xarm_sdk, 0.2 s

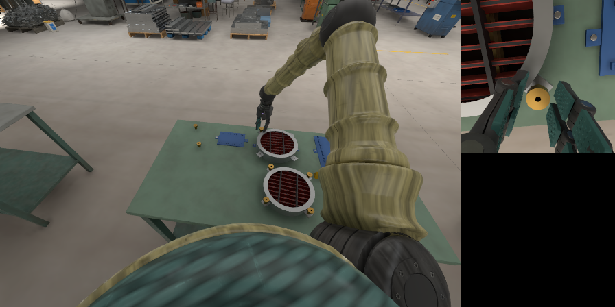R 792 -551 77, -1 1 -100, 82 58 0, 34. Base. Camera 121 -33 777, 60 -27 -76, -41 -91 0
arm.set_servo_cartesian([791.8, -550.9, 76.9, -179.8, -0.6, 125.3])
arm.set_gripper_position(261)
base.move(0.0, 0.0, 0.0)

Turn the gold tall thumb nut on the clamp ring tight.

arm.set_servo_cartesian([792.5, -550.7, 76.2, -179.8, -0.7, 151.3])
base.move(-0.1, 0.0, 0.0)
